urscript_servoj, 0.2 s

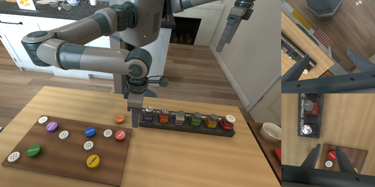R joints 83 82 -80 111 -90 93 -6, 477 -528 120, 1 0 -100, 56 -83 0, 52. L joints 112 12 -89 85 -69 97 -105, 586 -17 318, 0 0 -100, 0 100 0, 128. Torso joints 611. Base. Camera 704 -799 593, -45 58 -68, 75 65 5
servoj([1.4527, 1.4320, -1.3940, 1.9375, -1.5721, 1.6232, -0.0960]) # right
rq_move(152) # right
servoj([1.9534, 0.2131, -1.5524, 1.4904, -1.2045, 1.6953, -1.8374]) # left
rq_move(0) # left
set_torso([0.611])
set_base([0.000, 0.000, 0.0000])

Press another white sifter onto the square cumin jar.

servoj([1.3986, 1.6081, -1.4124, 1.9524, -1.5701, 1.5570, -0.2629]) # right
servoj([1.9532, 0.2129, -1.5528, 1.4898, -1.2052, 1.6955, -1.8382]) # left
set_base([0.000, 0.000, -0.0002])
